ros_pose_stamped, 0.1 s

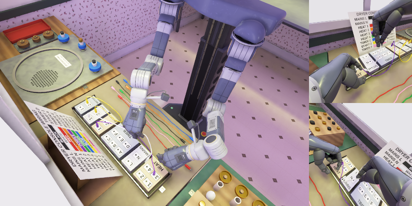R 600 141 190, -9 17 -98, 91 41 -1, 0, tips 3 42 124, 18 43 123, 5 46 63, -10 43 56, -22 42 51. L 560 235 124, -11 -56 -82, -98 19 0, 12, tips 15 -29 124, 16 -67 126, 6 -44 74, -10 -40 66, -21 -39 60. Base. Camera 882 439 920, -47 -41 -78, -71 70 7
right_pose: {position: {x: 0.5999, y: 0.1410, z: 0.1900}, orientation: {x: -0.542, y: -0.835, z: -0.046, w: 0.082}}
right_gripper: {position: 0.0000}
right_thumb: {thumb_x: 0.0029, thumb_y: 0.0425, thumb_z: 0.1239}
right_index: {index_x: 0.0183, index_y: 0.0433, index_z: 0.1229}
right_middle: {middle_x: 0.0054, middle_y: 0.0460, middle_z: 0.0631}
right_ring: {ring_x: -0.0101, ring_y: 0.0427, ring_z: 0.0557}
right_little: {little_x: -0.0218, little_y: 0.0417, little_z: 0.0510}
left_pose: {position: {x: 0.5598, y: 0.2349, z: 0.1235}, orientation: {x: 0.609, y: -0.735, z: 0.190, w: 0.230}}
left_gripper: {position: 0.0116}
left_thumb: {thumb_x: 0.0146, thumb_y: -0.0288, thumb_z: 0.1241}
left_index: {index_x: 0.0156, index_y: -0.0669, index_z: 0.1263}
left_middle: {middle_x: 0.0063, middle_y: -0.0440, middle_z: 0.0738}
left_ring: {ring_x: -0.0097, ring_y: -0.0398, ring_z: 0.0656}
left_little: {little_x: -0.0210, little_y: -0.0388, little_z: 0.0597}
base: {forward: 0.0000, left: 0.0000, turn_left: 0.000}

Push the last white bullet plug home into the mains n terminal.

right_pose: {position: {x: 0.5965, y: 0.1549, z: 0.1984}, orientation: {x: -0.539, y: -0.836, z: -0.056, w: 0.087}}
right_thumb: {thumb_x: 0.0163, thumb_y: 0.0602, thumb_z: 0.1203}
right_index: {index_x: 0.0191, index_y: 0.0380, index_z: 0.1204}
right_middle: {middle_x: 0.0062, middle_y: 0.0449, middle_z: 0.0628}
right_ring: {ring_x: -0.0102, ring_y: 0.0430, ring_z: 0.0554}
right_little: {little_x: -0.0214, little_y: 0.0416, little_z: 0.0513}
left_pose: {position: {x: 0.5590, y: 0.2363, z: 0.1235}, orientation: {x: 0.608, y: -0.735, z: 0.192, w: 0.231}}
left_gripper: {position: 0.0119}
left_thumb: {thumb_x: 0.0145, thumb_y: -0.0289, thumb_z: 0.1241}
left_index: {index_x: 0.0154, index_y: -0.0667, index_z: 0.1263}
left_middle: {middle_x: 0.0063, middle_y: -0.0440, middle_z: 0.0730}
left_ring: {ring_x: -0.0098, ring_y: -0.0401, ring_z: 0.0655}
left_little: {little_x: -0.0207, little_y: -0.0387, little_z: 0.0598}
base: {forward: 0.0000, left: 0.0001, turn_left: 0.000}
